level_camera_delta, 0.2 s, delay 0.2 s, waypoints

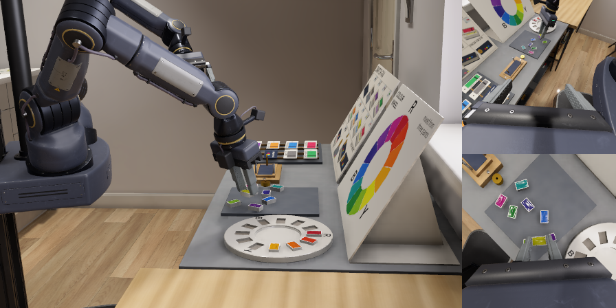R 21 396 1227, 23 94 23, 69 0 -73, 29. L -117 220 1618, 27 68 -69, -95 5 -32, 110. Camera 453, -1 25 97, 100 4 0

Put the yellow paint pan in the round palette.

R500490450499535500471 L500500500500500500500
